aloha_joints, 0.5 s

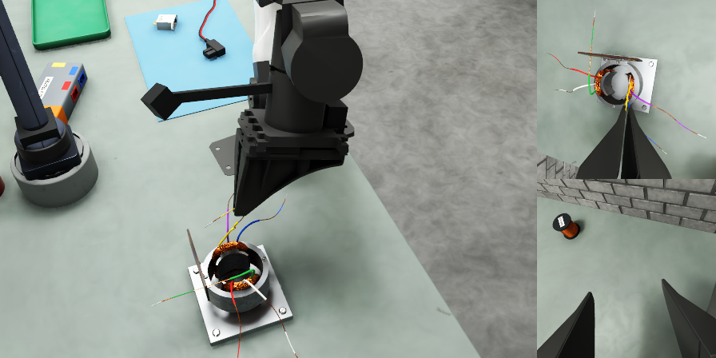R joints -45 -22 141 51 46 114, 315 -345 123, 58 40 -71, 47 -88 -11, 75. L joints 16 -37 139 57 79 96, 232 173 108, 28 -28 -92, -93 16 -33, 4. Camera 589 57 556, -62 26 -74, 41 91 -3
[0.274, -0.644, 2.425, 1.000, 1.374, 1.675, 0.05, -0.781, -0.391, 2.458, 0.886, 0.806, 1.990, 1.00]

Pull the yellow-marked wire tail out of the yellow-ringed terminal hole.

[0.262, -0.656, 2.388, 1.046, 1.390, 1.674, 0.50, -0.781, -0.391, 2.458, 0.886, 0.806, 1.990, 1.00]
